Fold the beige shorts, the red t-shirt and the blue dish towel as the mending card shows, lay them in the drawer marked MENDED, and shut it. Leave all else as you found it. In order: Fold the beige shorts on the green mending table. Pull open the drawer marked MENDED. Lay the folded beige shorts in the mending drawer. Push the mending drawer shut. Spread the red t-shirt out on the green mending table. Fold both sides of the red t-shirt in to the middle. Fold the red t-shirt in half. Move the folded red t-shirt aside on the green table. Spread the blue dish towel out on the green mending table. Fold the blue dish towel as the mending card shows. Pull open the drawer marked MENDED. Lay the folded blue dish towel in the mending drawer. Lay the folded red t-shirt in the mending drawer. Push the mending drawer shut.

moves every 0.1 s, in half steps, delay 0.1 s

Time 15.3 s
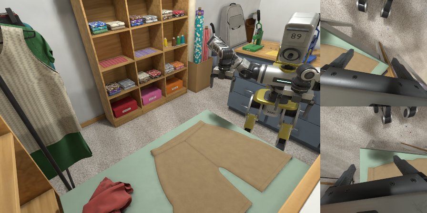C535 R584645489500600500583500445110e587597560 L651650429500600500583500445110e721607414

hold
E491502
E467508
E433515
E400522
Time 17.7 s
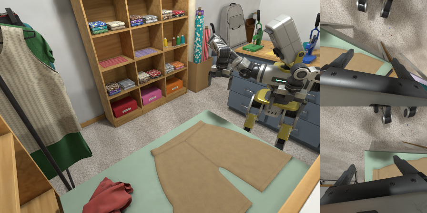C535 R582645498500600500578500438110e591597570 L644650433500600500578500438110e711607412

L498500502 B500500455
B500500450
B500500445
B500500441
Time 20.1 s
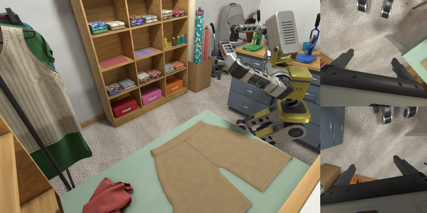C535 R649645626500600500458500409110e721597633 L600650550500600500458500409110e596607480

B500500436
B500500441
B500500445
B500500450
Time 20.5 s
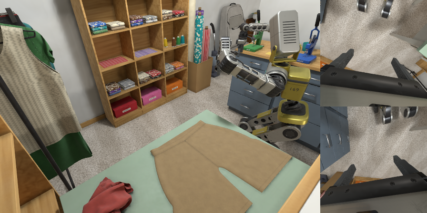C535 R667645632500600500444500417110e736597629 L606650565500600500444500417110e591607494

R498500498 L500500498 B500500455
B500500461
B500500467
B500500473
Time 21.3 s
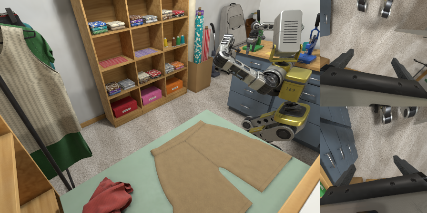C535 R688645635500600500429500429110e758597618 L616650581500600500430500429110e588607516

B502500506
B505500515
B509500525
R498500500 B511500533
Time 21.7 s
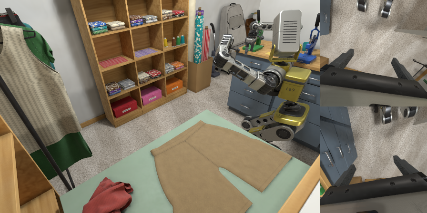C535 R682645636500600500432500426110e752597622 L613650579500600500432500426110e587607513

B514501541
B516501548
L498500498 B519501555
R498500500 B521501562
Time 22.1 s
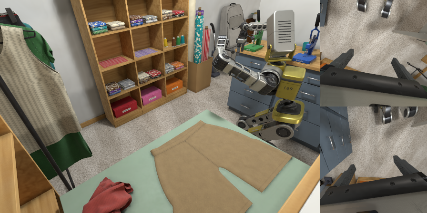C535 R664645638500600500441500419110e738596630 L602650573500600500442500419110e584607505

B523501568
B525502573
B526502577
B527502580
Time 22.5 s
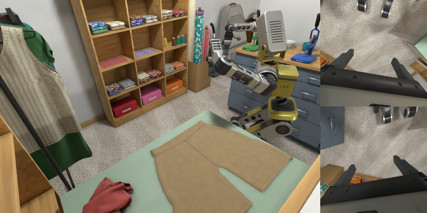C535 R632645635500600500459500409110e708596642 L585650558500600500459500409110e582607490

B528502582
B528502583
B528502583
R501500498 B528502583
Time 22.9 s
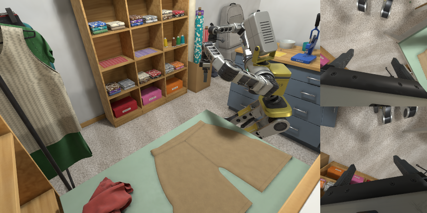C535 R597645623500600500483500401110e669596649 L569650537500600500483500401110e583607470

B528502581
B527502579
B525502575
B524502570
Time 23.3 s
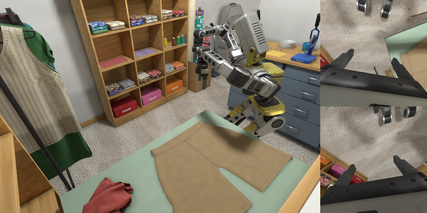C535 R562645601500600500510500400110e620596643 L559650511500600500510500400110e591607447

B522501565
B520501559
B517501553
R501500501 B515501545
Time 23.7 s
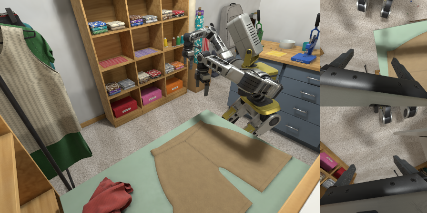C535 R545645583500600500525500403110e598596636 L556650494500600500526500403110e597607438

B513500537
B510500528
L500500503 B507500520
R501498502 B503500511
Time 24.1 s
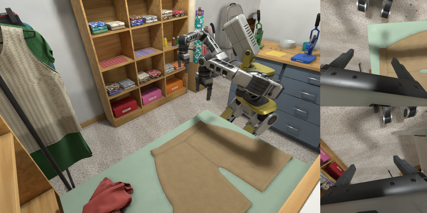C535 R535645570500600500536500407110e579596627 L555650482500600500536500407110e603607430

hold
hold
hold
hold
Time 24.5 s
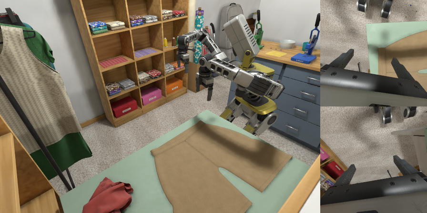C535 R535645570500600500536500407110e579596626 L556650482500600500537500407110e604607430

hold
E511500
E533501
E562502
E593503
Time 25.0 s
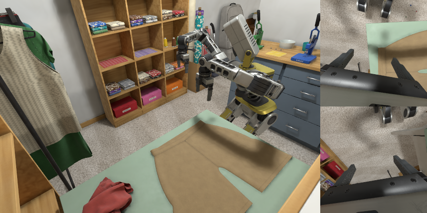C535 R535645569500600500536500407110e579596626 L556650482500600500537500407110e604607430

E620504
E642505
E657505
E665505
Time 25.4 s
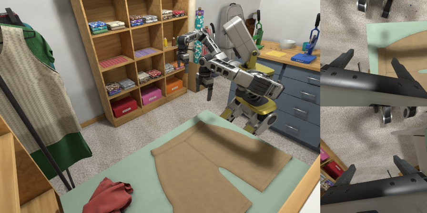C535 R535645569500600500536500407110e579596626 L556650482500600500537500407110e604607430

E665505
E657505
E640504
E617503
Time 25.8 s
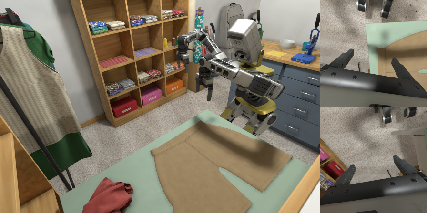C535 R535645569500600500536500407110e579596626 L556650482500600500537500407110e604607430

E589503
E556502
hold
hold
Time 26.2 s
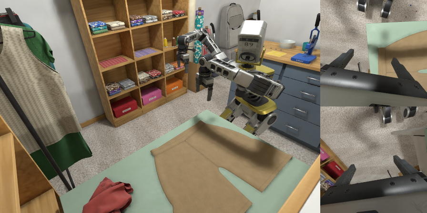C535 R535645569500600500536500407110e579596626 L556650482500600500537500407110e604607430

hold
hold
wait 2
L529508467500486500496
L556514434500470500493
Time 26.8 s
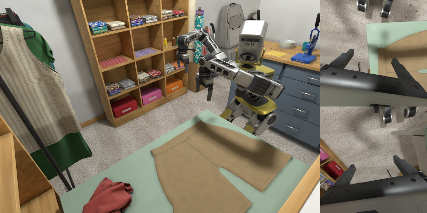C535 R535645569500600500536500407110e579596626 L556650482500600500537500407110e604607430

L569516420500464500500
L567518425500464500496
L566518426500464500500e585516443
L566518426500464500496e586520449
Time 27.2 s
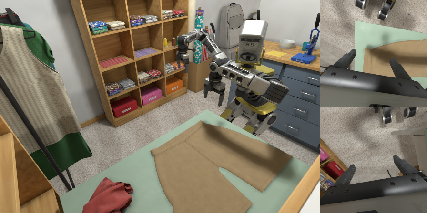C535 R535645570500600500536500407110e579597626 L570654465499600500560501420099e623612413

L564518427499464498500e583526455
L560518429499464498496e582530463
L560518432499466498500e583536467
L559520435499466498497e581540473
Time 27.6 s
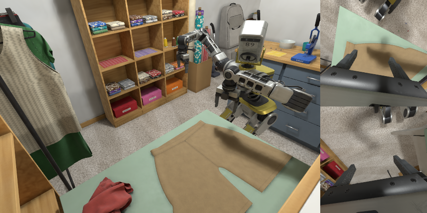C535 R535645569500600500536500407110e579597626 L582657452499600500577501436091e636616406

L558520437500464500500e584538480
L557518439500464500496
L553518441499466498500
L551520442499466498496
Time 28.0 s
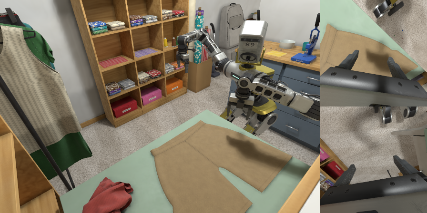C535 R535645569500600500536500407110e579597626 L596662436499600500592501462084e658627401

L549520445500464500500
L548520448500464500497
L548520451499468498500
L546520452499472498497
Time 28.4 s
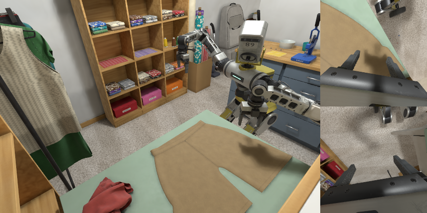C535 R535645569500600500536500407110e579597626 L607666425500600500599500487077e672637402

L544520453500474500500
L544520453500474500497
L544520453500474500500
L542520454500474500497
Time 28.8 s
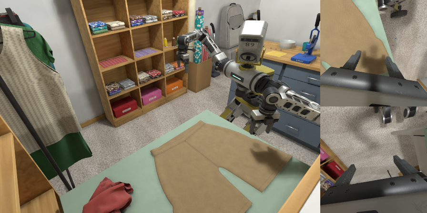C535 R535645569500600500536500407110e579597626 L615670416500600500600500504071e681643405

L540522458499474498500
L538522459499474498497
L539522460500474500500e540508525
L539522460500474500497e544496527
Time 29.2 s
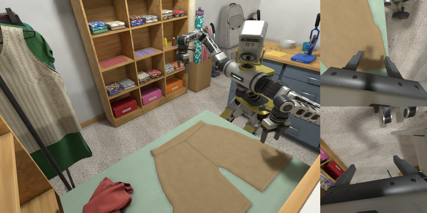C535 R535645569500600500536500407110e579597626 L625675405500600500597500526065e692649411

L537522464500474500500e541492527
L534522463498474501497e536494525
L533522466499474498500e528490520
L532522467499474498497e528488520
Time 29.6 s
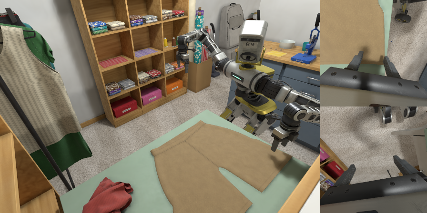C535 R535645569500600500536500407110e579596626 L632679399500600500591500542059e698648415

L531522470500474500500e523486519
L529522474500476500500e523484519
L519514484500484500500e514488512
hold
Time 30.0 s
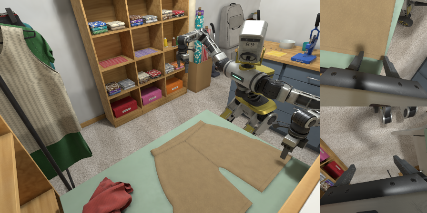C535 R535644569500600500536500407110e579596626 L639685392500600500580500560056e704644420

hold
hold
R510522517500504500497
R519546533500510500494
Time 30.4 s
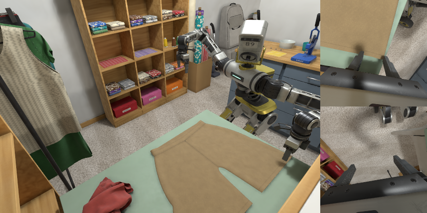C535 R535645570500600500536500407110e579596626 L640685391500600500580500561056e704644420

R523556542500512500500
R522556541500510500496
R522556541500510500500
R525556541500512500497
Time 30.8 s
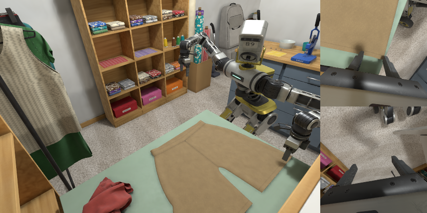C535 R540657578500600500529500404100e581606636 L640685391500600500580500561056e704644420

R525556541500512500500
R523552540500510500496
R517540529502508499500
R510528517e477622497
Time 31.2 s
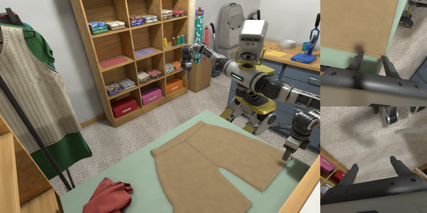C535 R545669587500600499520499402093e582637645 L640685392500600500580500560056e704645420

R508522514502504499500
R509520515502504499500e508540502
R509518515500504500500e525508511
R510524517501504502497e530514512
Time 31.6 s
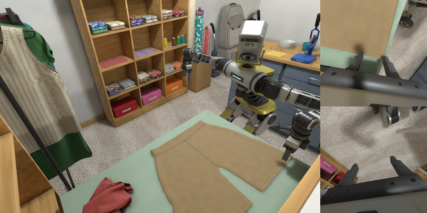C535 R547673590500600500517500402093e582649645 L640685391500600500580500560056e704645420

R513534525500506500500e537534511
R516540530502508499500e541538510
R513530522502506499500e533528508
hold
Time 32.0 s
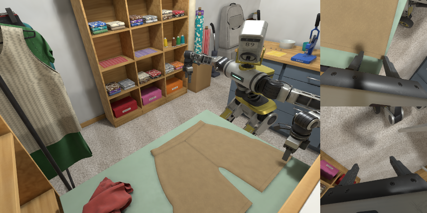C535 R549680595500600500513500401090e589656647 L640685392500600500580500560056e704645420

R501500502
hold
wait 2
R501502497497502499500
R500504496496504498500
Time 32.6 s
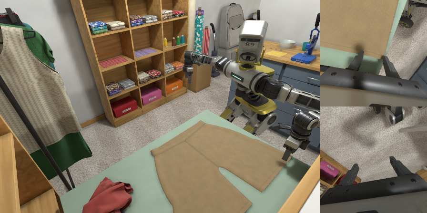C535 R550680595500600500513500401090e590656647 L640685391500600500580500560056e704645420

R498506492495506499500e498510497
R497508490492508498500e496516493
R497510488491510496500e496520493
R495512484488512495500e499520494
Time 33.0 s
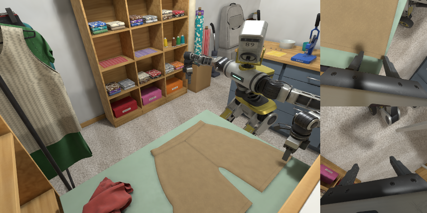C535 R549682594502600495507495400090e589658646 L640685391500600500580500560056e704645420

R494512478485512495500e499522494
R494514474484514493500e494528490
R493514469483514491500e489530486
R492514463482514490500e485532483
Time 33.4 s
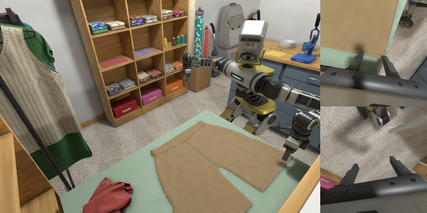C535 R548685588506598483496483402090e588665644 L640685391500600500580500560056e704645420

R491514457482514490500e482534481
R489514451481514488500e479536476
R490512443480512486500e475536473
R490508436480512486500e470534469
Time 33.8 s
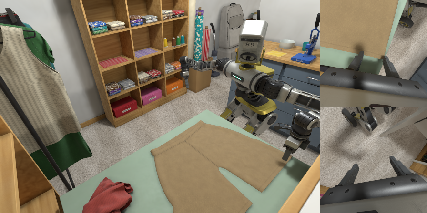C535 R546688579512595470485472405090e585670641 L640685391500600500580500560056e704645420

R490506429480510486500e465532465
R489502423482508485500e459528459
R490498417484506484500e455524455
R494492415485504483500e453518451
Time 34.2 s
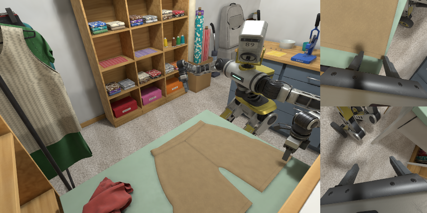C535 R544689561521587456474461411090e574678631 L640685391500600500580500560056e704645420

R498490410488502484500e449512449
R501486408493500484500e444504445
R506482408496498486500e443496443
R507480410499498487500e442486441
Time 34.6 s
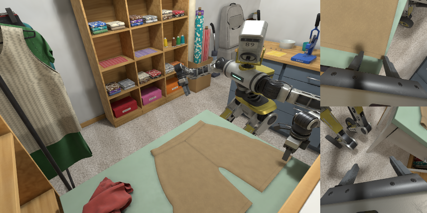C535 R544686544530582451470459414090e566679622 L640685391500600500580500560056e704645420

R511480412503498489500e444478440
R515480416507498491500e445470439
R518480420510498494500e448460440
R517482427514498496500e451452441
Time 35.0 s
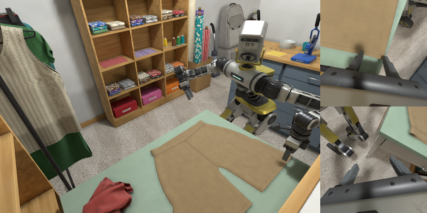C535 R547681523537582456468467411090e550673605 L640685391500600500580500560056e704645420

R517486434516500500500e456448442
R516490441518502503500e461440446
R513490448520504507500e467436448
R511492456521506508500e472432449
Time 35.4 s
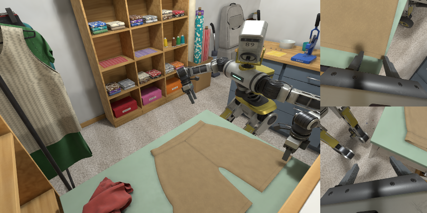C535 R550679512536587466468477408090e544664596 L640685391500600500580500560056e704645420

R506496464522508510500e479434457
R502500471522508513500e484432458
R496500477520510514500e489430462
R492500482521512516500e494434466 Le500496500
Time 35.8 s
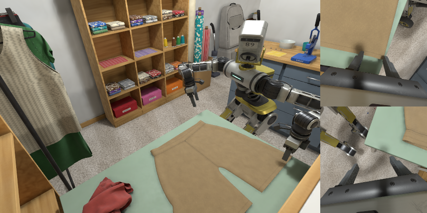C535 R551679504527594479465490407090e539649586 L640685391500600500580500560056e704645420

R486498488519514517500e498438466
R483498491516514516500e502440476
R481500495514514515500e505446476
R482498497514512515500e506454478
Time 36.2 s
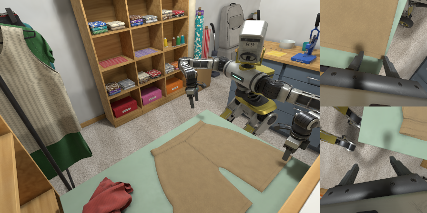C535 R547678502513599491455498411090e538633578 L640685391500600500580500560056e704645420

R480496498511510514500e507456484
R481496500508510514500e507462489
R484496500507510512500e507470489
R487496501505508509500e506478490
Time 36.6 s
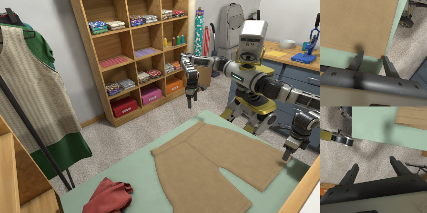C535 R544678502504600497449500414090e539626575 L640685392500600500580500560056e704645420

R491496501503504505500e504484495
R494498501502502503500e502490496
R498500501501502502500
R500500500
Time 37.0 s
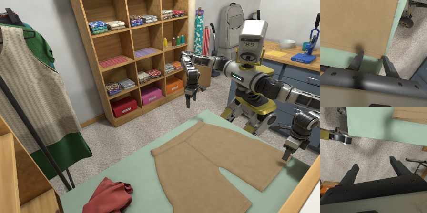C535 R542677502500600500446500416090e540622574 L640685391500600500580500560056e704645420

hold
hold
R506506471500506500493
R509512441500514500486
R513514427500518500500
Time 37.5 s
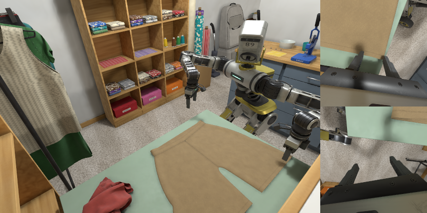C535 R543678498500600500443500418077e541623568 L640685392500600500580500560056e704645420

R513514427500520500493
R513514427500520500500
R513514427500518500494
R512514430500518500500
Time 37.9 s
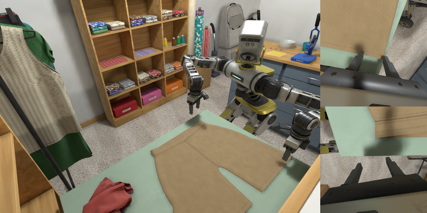C535 R545681482500600500432501427063e544625552 L640685391500600500580500560056e704645420

R512514430498518501493
R511514428498518501500
R511514433500518500500
R508508458
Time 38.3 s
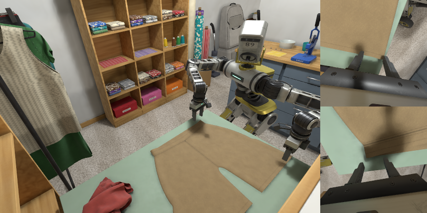C535 R548684469500600500424500435056e549627541 L640685392500600500580500560056e704645420

R502502485498504501500
hold
hold
R500508500 L500508500
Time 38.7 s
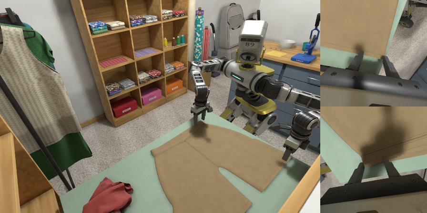C535 R549685463500600500420500440056e552628535 L640685392500600500580500560056e704645420

R500518500 L500518500
R500524500 L501522502
R500522500 L501522502
R498520501 L501522502
